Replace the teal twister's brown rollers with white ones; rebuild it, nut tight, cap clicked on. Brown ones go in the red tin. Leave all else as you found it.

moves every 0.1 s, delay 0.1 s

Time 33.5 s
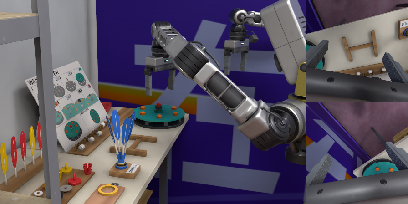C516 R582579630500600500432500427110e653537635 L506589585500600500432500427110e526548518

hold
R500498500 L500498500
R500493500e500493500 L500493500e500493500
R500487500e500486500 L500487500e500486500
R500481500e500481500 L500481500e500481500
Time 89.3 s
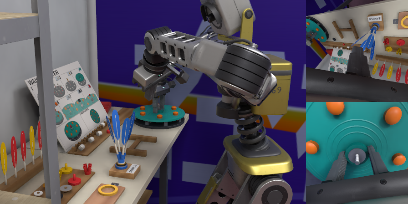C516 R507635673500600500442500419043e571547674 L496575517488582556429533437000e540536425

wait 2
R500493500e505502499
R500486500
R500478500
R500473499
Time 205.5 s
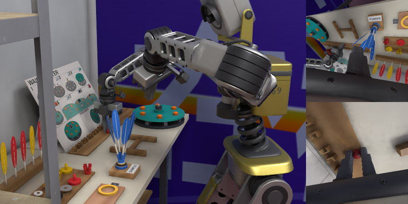C516 R454644627500600500589500455017e509559663 L496575517488582556429533437000e540536425

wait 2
R500488500
R503477503
R516476513
R530481525
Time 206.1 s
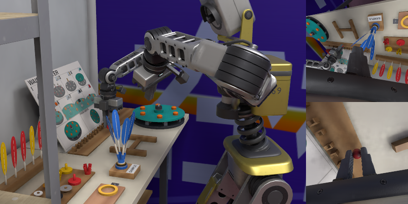C516 R456636629500600500589500455017e514557666 L496575517488582556429533437000e540536425

R539484534
R544486537
R546487538
R546488539
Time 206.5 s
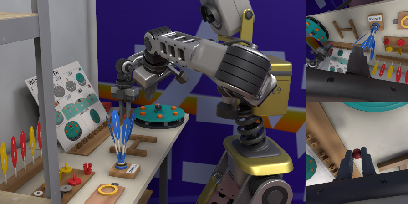C516 R475630645499600500589500455017e539560676 L496575517488582556429533437000e540536425

R546488539
R546489539e561518498
R545490540500499499500
R542491538
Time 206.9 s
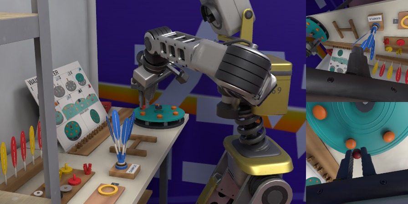C516 R495625662500600500590500456017e566567675 L496575518488582556429533437000e540536425

R535493532
R524496524
R512498513
hold
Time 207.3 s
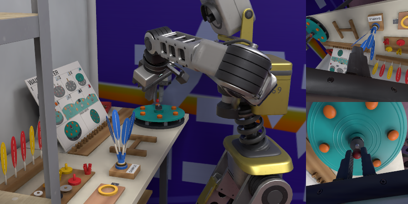C516 R506622672500600500590500456017e578568672 L496575517488582556429533437000e540536425

R500500500
hold
R500501500
R500505500
R500509500e501505499
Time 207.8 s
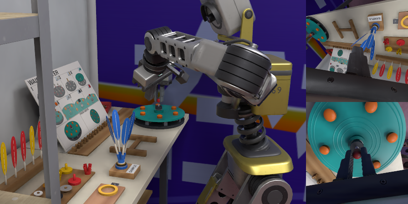C516 R507623672501600500590500456017e578568672 L496575517488582556429533437000e540536425

R499509500e499503500
R499507500e501502500
R500505500e501500500
R500504500
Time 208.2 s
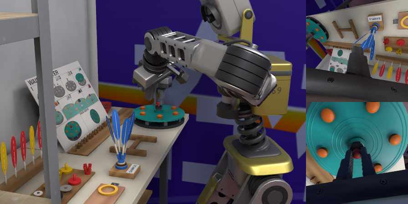C516 R506627672500600500590500456017e578569672 L496575517488582556429533437000e540536425

R500503500
hold
hold
R500500500500500500510
R500500500500500500506
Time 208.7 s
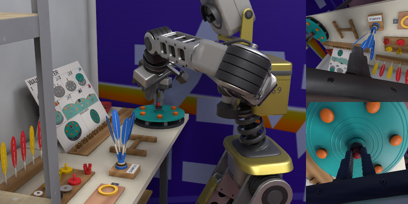C516 R506627672500600500590500456027e578569672 L496575517488582556429533437000e540536425

hold
hold
R500496500
R500489500
